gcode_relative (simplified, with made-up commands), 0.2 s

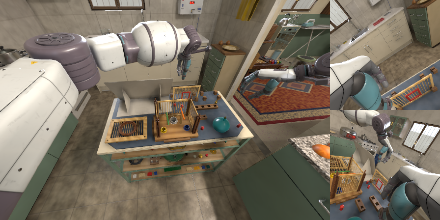R 555 -544 282, 15 27 -95, 85 47 26, 26, tips 21 35 153, 30 81 155, 6 82 155. L 832 -288 273, -1 0 -100, -99 12 1, 29, tips 21 -33 153, 30 -83 154, 6 -83 154. Base. Head -14 46. Camera 209 -20 628, 68 -16 -72, -24 -97 0

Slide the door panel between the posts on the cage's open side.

T2 G91 G1 X12.1 Y-34.1 Z-24.0 A0.0 B0.0 C0.0 S30.1
